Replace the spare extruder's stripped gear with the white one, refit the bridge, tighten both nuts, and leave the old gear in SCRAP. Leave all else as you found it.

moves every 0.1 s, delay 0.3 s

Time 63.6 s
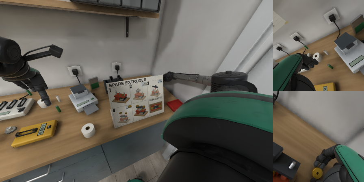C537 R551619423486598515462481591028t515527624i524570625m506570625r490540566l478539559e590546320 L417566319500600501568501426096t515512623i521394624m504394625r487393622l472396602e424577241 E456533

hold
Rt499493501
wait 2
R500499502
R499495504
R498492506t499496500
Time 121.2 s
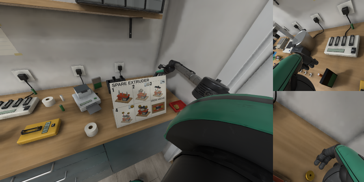C536 R556610425490599492463504593037t515519625i523571626m506570625r490540566l479539560e580556324 L367565296500600500592500460096t515512623i521394624m504394625r487393622l472396602e400569219 E458533

Rt500501500i500502500m500502500r500500501l500500501
R500500500t500499500i500503500m500503500
R499504499
R498509499
R498511499
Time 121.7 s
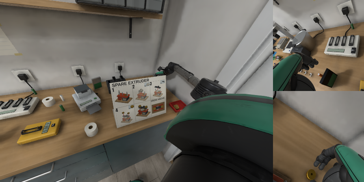C536 R556612426491599493463503593029t515524624i523568625m506569625r490541566l479539560e580557324 L367565296500600500592500460096t515512623i521394624m504394625r487393622l472396602e400569219 E458533

R499511500
R500510500
R500509500
R500506500
hold
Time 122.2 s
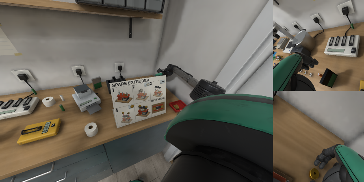C536 R556617425491599493463503593034t515523624i523571625m507571625r490541566l478539560e579559324 L367565296500600500592500460096t515512623i521394624m504394625r487393622l472396602e400569219 E458533

hold
hold
Rt500505500i500495500m500495500
Ri500490500m500490500
Ri500493500m500493500
Rt500504500i500495500m500495500
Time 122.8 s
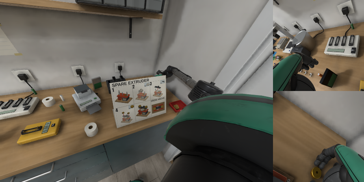C536 R556619425491599493463503593034t515523624i523571625m507571625r490541566l478539560e578560325 L367565296500600500592500460096t515512623i521394624m504394625r487393622l472396602e400569219 E458533

Rt500499500i500499500m499500500
Rt500504499i500498499m500498499l500500499
Rt501508498i499496499m500496499r500500497l501500497
hold
R500496499r500500497
R500489499i500495499m500496499r500500497l501500498
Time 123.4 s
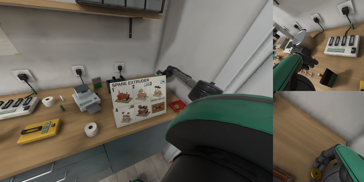C536 R556619425491599493463503593021t515527624i524563625m506563625r490541566l478539559e578560325 L367565296500600500592500460096t515512623i521394624m504394625r487393622l472396602e400569219 E458533

R500479500500499500500l501500498
R499470500500497500500r500500497l500500498
R497462496500495500500t500508498i499496499r500500497l500500498
R492456489500494500500
R484459480500493500500m499496498r500501497l500501498
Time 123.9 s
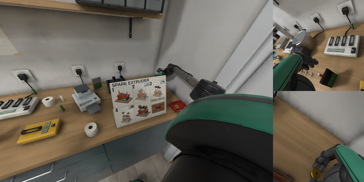C536 R556612425492599493461503592019t515528624i524562625m507562625r490540561l479539555e579557324 L367565296500600500592500460096t515512623i521394624m504394625r487393622l472396602e399569219 E458533

R475468471500493500500
R468481463500493500500
R464492458499494500500r499501499l500501499
R464499458499495501500
R467502462499495501500
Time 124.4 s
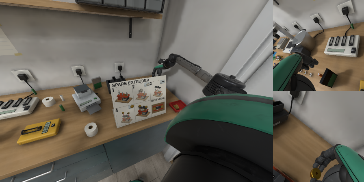C536 R548595417493599493452503588019t515528624i524562625m506562625r491541557l479540552e587549321 L367565296500600500592500460096t515512623i521394624m504394625r487393622l472396602e399569219 E458533

R474504469499496501500r500501499l500501499e508486491
R482506479499496501500e504494495
R489505489499497501500e501500499
R496504495499498500500
hold
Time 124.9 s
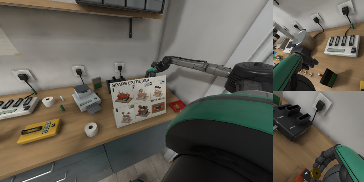C536 R532595398494599492445503583019t515528624i524562625m506562625r490542556l478542551e596535314 L367565296500600500592500460096t515512623i521394624m504394625r487393622l472396602e400569220 E458533

hold
hold
R499501502
R499503503
R499505503
R500506501
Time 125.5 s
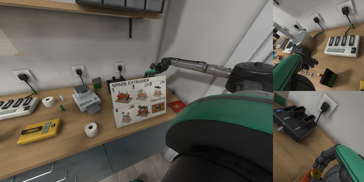C536 R530597397494599491443504582019t515528624i524562625m506562625r490542556l478542551e596535314 L367565296500600500592500460096t515512623i521394624m504394625r487393622l472396602e400569220 E458533

R500506500
R500505499500502500500
R501503499500512500500
R501501500500522500500
R501500499501518500500
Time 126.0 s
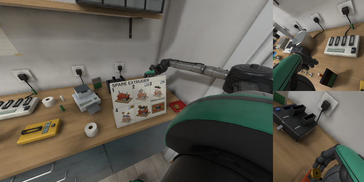C536 R530599398493599491443504582019t515528624i524563625m506562625r490542556l478542551e595537314 L367565296500600500592500460096t515512623i521394624m504394625r487393622l472396602e400569219 E458533

R501500500501508500500
hold
hold
Rt501505499i500497499m500497499
R501500500499500500500t500502500i500499500m500499500
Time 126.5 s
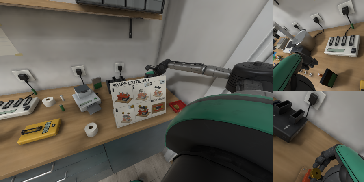C536 R530600398492599494463503593019t514529624i524563626m506562625r490542556l478542551e596535314 L367565296500600500592500460096t515512623i521394624m504394625r487393622l472396602e400569220 E458533

R501499499t500499500i500501500m500501500
R501499498t500499500m500501500
R505498492496500498500t500498500i500502500m500502500
R510498486492500497500t500497500i499502500m500502500
R516499492493500497500t500495500i499504499m500504499r500499501l500499501
R519501502t500497500i498499498r500497503l500500503
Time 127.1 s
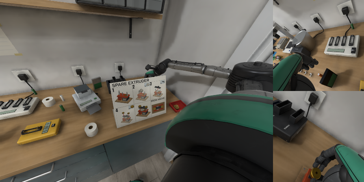C536 R530600397492599493463504593022t515528624i524564626m506564625r490542556l478542551e596534313 L367565296500600500592500460096t515512623i521394624m504394625r487393622l472396602e400569219 E458533

R511503516i498493498m500499498r500498506l500499504
R497503524i498491498l501497504
R483503517l501498505
R476502504i500499500r500500502l500500503
R468500493m500500501r500500502l500500503
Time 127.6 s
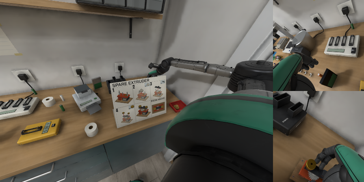C536 R536599398495599485463512592033t515523624i524574625m506570625r490540559l478541553e596535314 L367565296500600500592500460096t515512623i521394624m504394625r487393622l472396602e400569220 E458533

R466497485t503501500i501501501r500500502
R479496473t509506500r500500502
R503496467t505506500r500500502
R524498480t501502500r500500502
R534498501t499500500
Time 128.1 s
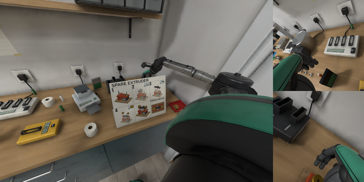C536 R524600399495599485463512592037t511518624i524570625m506571625r490540564l478539559e590547319 L367565296500600500592500460096t515512623i521394624m504394625r487393622l472396602e399569220 E458533

R534500514
R532502519m497491498
R517504522m498486496
R500504525i497491499m500495498
R484502516m500500499
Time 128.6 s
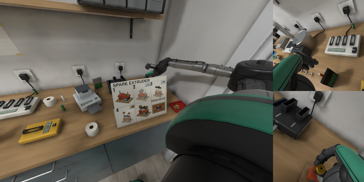C536 R532599394494599486462511592040t515523624i525574626m508582628r490540566l478539559e597533313 L367565296500600500592500460096t515512623i521394624m504394625r487393622l472396602e400569220 E458533

R476501503i499499500m500502501
R469499493
R466499486i500501500
R480497474t508507500
R504496467t504506500
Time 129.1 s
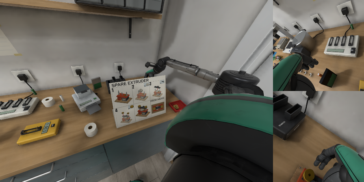C536 R531601402495599485463512592033t512522624i523570625m506570624r490540566l478539559e592545318 L367565296500600500592500460096t515512623i521394624m504394625r487393622l472396602e399569219 E458533

R525497480t501502500
R534499500t499500500
R534501513t499499500
R532503518m497491498
R517504523m498486497
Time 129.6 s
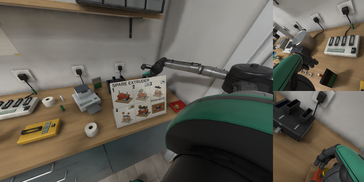C536 R526599391495599486463512592033t516524624i523571625m507572626r490540566l478539559e596535314 L367565296500600500592500460096t515512623i521394624m504394625r487393622l472396602e400569219 E458533

R501504525i498491499
R485502516m500499500
R476501503i500499500m500502501
R469499493
R467499486
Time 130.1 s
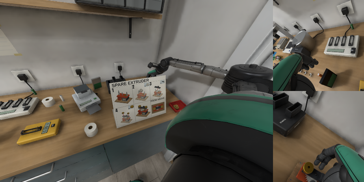C536 R535600400494599485462512592032t515523624i524571625m506569624r490540566l478539559e593539316 L367565296500600500592500460096t515512623i521394624m504394625r487393622l472396602e399569219 E458533

R481497474t507507500
R504497467t504506500
R524497480t501502500
R534498500
R534500514t499499500
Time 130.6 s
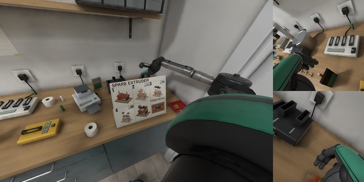C536 R523600396495599485463512592034t514521624i524570625m506571625r490540566l478539559e591545318 L367565296500600500592500460096t515512623i521394624m504394625r487393622l472396602e400569219 E458533

R532502519m497491498
R517505523m497486497
R501504525i497491499m499494498
R486502516m500500499
R477501503i500499500m501502501
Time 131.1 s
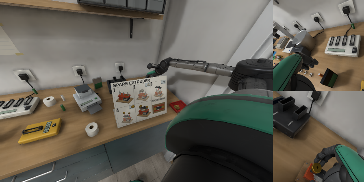C536 R536600396495599485462512592036t515523625i525577626m506572626r490540566l478539559e596535314 L367565296500600500592500460096t515512623i521394624m504394625r487393622l472396602e400569219 E458533

R469500493i501501500
R466499486m500501501
R481497474t508507500
R504496467
R525497480t501502500e518451482
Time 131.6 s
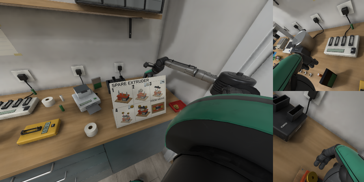C536 R526601400495599485463512592040t510516625i524570625m506571626r490540566l478539559e590548319 L367565296500600500592500460096t515512623i521394624m504394625r487393622l472396602e399569219 E458533

R534498500t499500500e509474489
R534500514e504492495
R532502519m497492498e501497499
R518505523m497486497
R502504525i497491499m499494498
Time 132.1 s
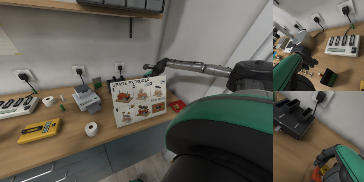C536 R529599392494599485462511592036t516523625i524571625m509578627r490540566l478539559e596533314 L367565296500600500592500460096t515512623i521394624m504394625r487393622l472396602e400569220 E458533

R485503516i499496500m500499500
R476501503i500499500m501502501
R469499493i500501500m501502501
R467498486
R481497474t508507500
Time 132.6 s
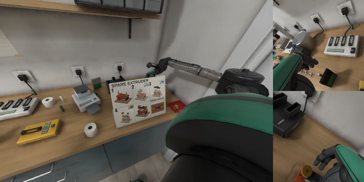C536 R533601402494599485463512592031t515523625i524570625m506569625r490540566l478539559e592543317 L367565296500600500592501460096t515512623i521394624m504394625r487393622l472396602e399569219 E458533

R504497467
R525497480t501501500
R533498500
R525500509t499500500
R518502508m496492498
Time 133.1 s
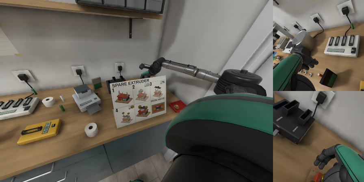C536 R524600393495599485463512592033t516523625i524571625m507571626r490540566l478539559e594540316 L367565296500600500592500460096t515512623i521394624m504394625r487393622l472396602e400569219 E458533

Rm496485497
Ri499497500m497485496
Ri498494500m499485496
Ri498491499m500485495
Ri497489499m500485496
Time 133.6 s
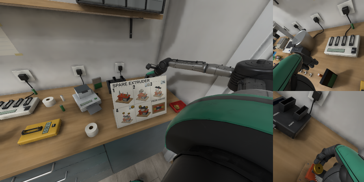C536 R532600393494599486462511592039t515523625i525576626m506579627r490540566l478539559e597533313 L367566296500600500592500460096t515512623i521394624m504394625r487393622l472396602e400569219 E458533

Ri497487498m501485495
R503501495i497486498
Ri497484497m501487495
Ri497483497
Ri497482497m501488496
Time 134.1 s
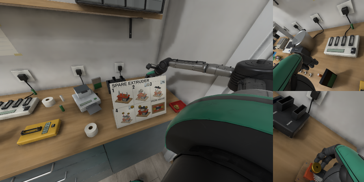C536 R532600394494599486463511592037t515523625i525578626m504572626r490540566l478539559e596533312 L367565296500600500592500460096t515512623i521394624m504394625r487393622l472396602e400569219 E458533

R505501495i497481496
R513501500i497480496
R516502507i497479495
R507504518i498478495m501497499
R493505521i499481495m501508503
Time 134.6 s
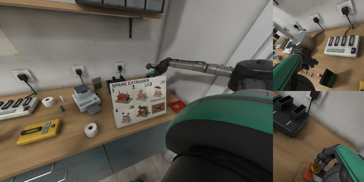C536 R533600394494599486463511592035t515523625i524577626m505570625r490540566l478539559e596533312 L367565296500600500592500460096t515512623i521394624m504394625r487393622l472396602e400569219 E458533

R483503513i500492498m501511504
R475501500i501508503m500510503
R467499491i502514504m500505501
R469498482i502514503
R487496471t507508499
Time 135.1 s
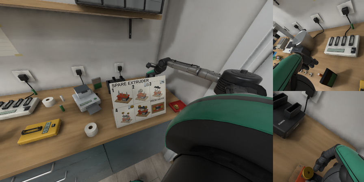C536 R531601402495599485463512592024t514522625i522555621m507568625r490540566l478539559e591545318 L367565296500600500592500460096t515512623i521394624m504394625r487393622l472396602e399569219 E458533

R511497469i500504501
R529498486t500501500
R535499505
R534501516m498497499
R527503520m497487498
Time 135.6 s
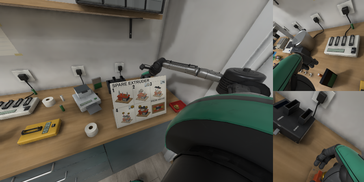C536 R525600392495599486463512592032t516523624i524570625m506571625r490540566l478539559e595538315 L367565296500600500592500460096t515512623i521394624m504394625r487393622l472396602e400569219 E458533

R513504525i498493499m498486498
R496503523i498491499m500496500
R483502512i500497500m500501500
R473501500i501500500
R466500491i501501500m500502500
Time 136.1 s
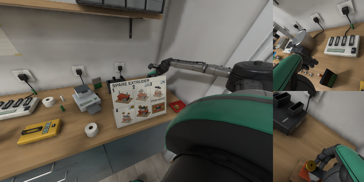C536 R536601398495599485462512592033t515523625i524573626m507569625r490540566l478539559e595536314 L367565296500600500592500460096t515512623i521394624m504394625r487393622l472396602e400569219 E458533

R469498482t505502500i500501500
R487497471t508508499
R511497469
R529498486t500501500
R534498505
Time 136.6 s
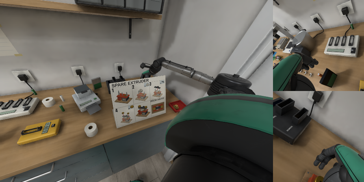C536 R523601398495599485463512592035t513520625i524570625m506570625r490540566l478539559e590548319 L367565296500600500592500460096t515512623i521394624m504394625r487393622l472396602e399569220 E458533

R534501516
R528503520m496489498
R515505526m497485497
R498504525i497491499m499494499
R483502513i499497499m500499500
